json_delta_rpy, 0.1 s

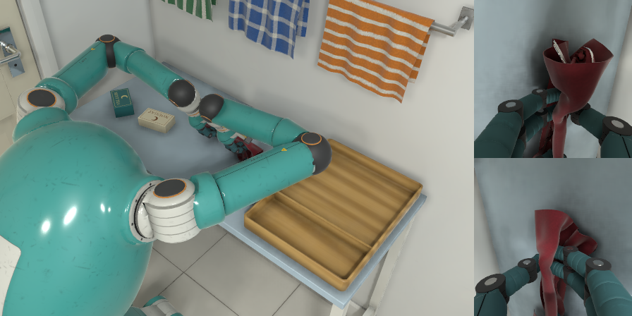R 532 -52 30, 52 -1 -85, -85 1 -52, 1, tips 0 -16 145, 12 2 146, -12 2 146. L 528 54 31, 53 -1 -85, 85 -1 53, 0, tips 0 18 145, 12 3 144, -12 4 144. Base. Camera -294 -730 966, 56 47 -68, 65 -76 1

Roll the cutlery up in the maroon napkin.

{"left": {"thumb": {"thumb_x": 0.0, "thumb_y": 2.8, "thumb_z": -0.6}}}
